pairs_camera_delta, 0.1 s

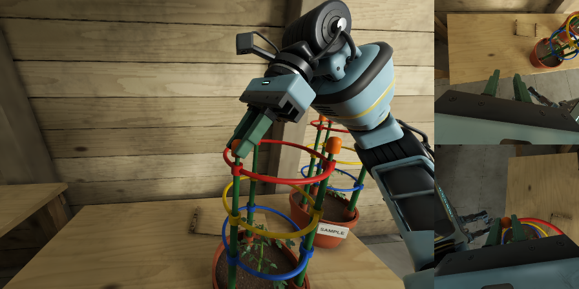R 36 4 267, -55 83 9, -33 -31 89, 21. L -300 74 126, 13 59 80, 97 8 -22, 30. Base. Head -40 19. Camera 1307, 0 -94 -33

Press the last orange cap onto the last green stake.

R: position x=+0 y=+0 z=+0 rotation rx=-0.1 ry=-0.2 rz=+0.5 grip=+21 | L: position x=+0 y=+0 z=+0 | base forward=+0 left=+0 turn_left=+0.0
